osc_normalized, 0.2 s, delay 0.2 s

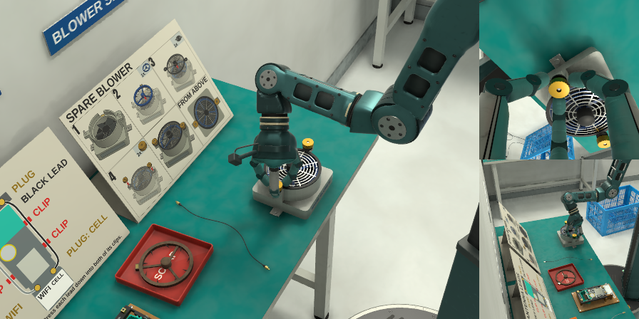R 343 182 91, 0 0 -100, 77 -64 0, 28, tips 0 -23 152, 19 11 153, -20 11 152. Camera -400 712 1076, 61 -36 -70, -57 -82 -7

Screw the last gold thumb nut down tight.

[0.000, 0.000, 0.000, 0.000, 0.000, 0.000, 0.91, 0.000, 0.050, -0.022, -0.072, -0.040, -0.038, 0.071, -0.043, -0.039]
